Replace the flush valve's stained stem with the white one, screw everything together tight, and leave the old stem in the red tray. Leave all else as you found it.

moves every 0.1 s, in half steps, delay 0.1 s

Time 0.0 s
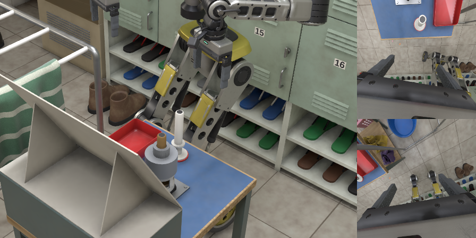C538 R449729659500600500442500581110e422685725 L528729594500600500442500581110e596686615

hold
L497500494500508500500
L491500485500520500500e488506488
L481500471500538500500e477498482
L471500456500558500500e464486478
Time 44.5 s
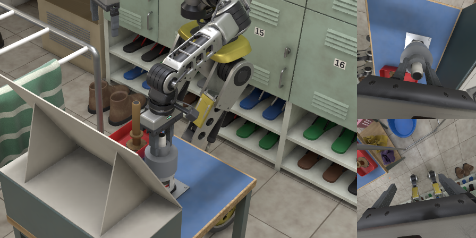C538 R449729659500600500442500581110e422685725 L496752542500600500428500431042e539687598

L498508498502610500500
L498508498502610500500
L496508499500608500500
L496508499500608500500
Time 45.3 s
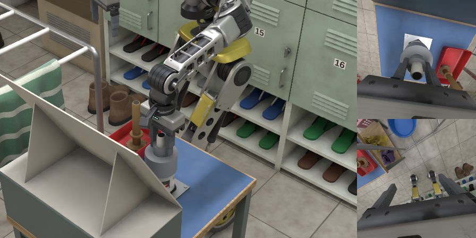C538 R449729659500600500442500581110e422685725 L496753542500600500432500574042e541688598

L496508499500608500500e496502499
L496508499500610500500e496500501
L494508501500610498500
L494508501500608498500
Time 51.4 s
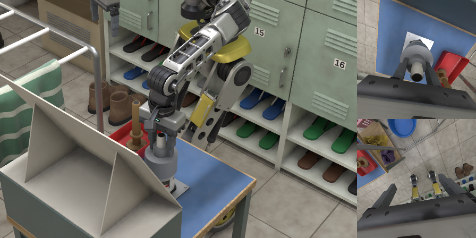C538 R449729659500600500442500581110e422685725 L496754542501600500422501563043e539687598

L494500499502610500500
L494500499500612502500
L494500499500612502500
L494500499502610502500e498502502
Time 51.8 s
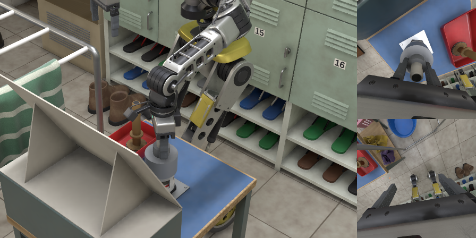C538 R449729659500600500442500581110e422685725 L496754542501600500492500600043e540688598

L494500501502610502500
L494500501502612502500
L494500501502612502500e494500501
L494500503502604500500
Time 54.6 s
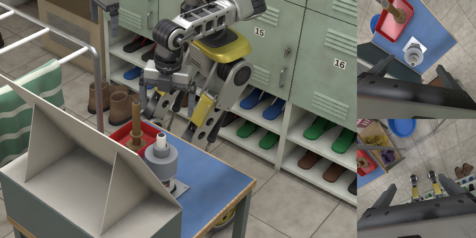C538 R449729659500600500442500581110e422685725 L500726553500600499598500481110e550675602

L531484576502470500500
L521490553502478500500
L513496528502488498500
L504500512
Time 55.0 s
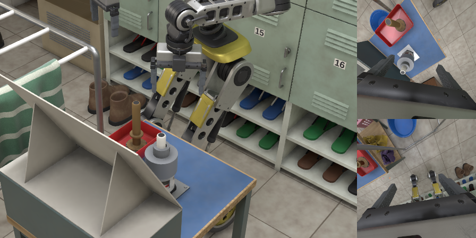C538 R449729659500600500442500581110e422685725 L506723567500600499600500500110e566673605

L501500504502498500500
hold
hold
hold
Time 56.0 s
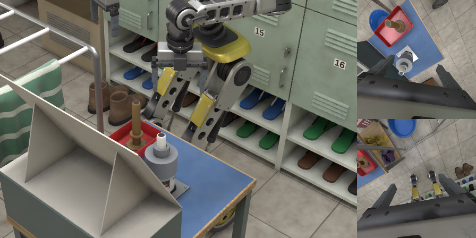C538 R449729659500600500442500581110e422685725 L506723567500600500600500502110e567673605

done
